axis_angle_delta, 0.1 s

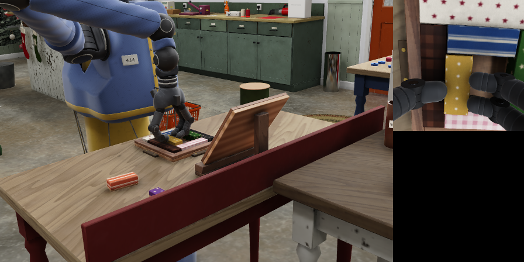R 617 -158 39, -1 2 -100, -9 100 2, 23, tips 0 -25 160, 15 21 160, -15 21 160. Base. Camera 1803 -878 524, -78 54 -32, 58 81 -4

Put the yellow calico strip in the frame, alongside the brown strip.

position: 0.0 0.0 -0.3; rotation: -0.21 -0.33 -0.92 0.1; gripper: 0.9; thumb: 0.0 1.0 -0.5; index: 0.0 -0.8 -0.3; middle: 0.0 -0.9 -0.4
base: 0.0 0.0 0.0
